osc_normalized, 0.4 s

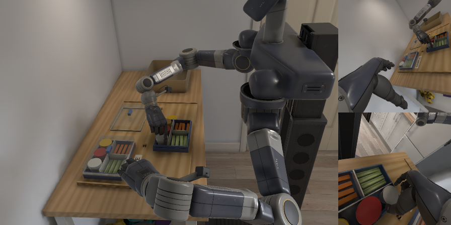R 444 -25 72, -1 0 -100, -54 84 0, 40, tips 15 9 124, 14 82 125, 6 45 63, -10 42 56, -22 41 51. L 403 438 248, 26 -31 -91, -59 70 -41, 96, tips 15 12 123, 21 -106 124, 4 -106 125, -13 -107 122, -28 -104 102. Base. Camera 230 926 788, 15 -84 -52, -99 -14 -6

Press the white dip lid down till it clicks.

[-0.108, 0.159, 0.017, -0.006, -0.012, 0.000, 0.13, -0.001, 0.006, 0.000, 0.000, 0.006, 0.000, 0.000, -0.001, 0.055, 0.001, -0.005, 0.037, 0.004, -0.013, 0.032, 0.000, 0.002, -0.001, 0.000, 0.000, 0.000, -1.00, 0.000, 0.000, 0.000, 0.000, 0.000, 0.000, 0.000, 0.000, 0.000, 0.000, 0.000, 0.000, 0.000, 0.000, 0.000, 0.000, 0.000, 0.000]
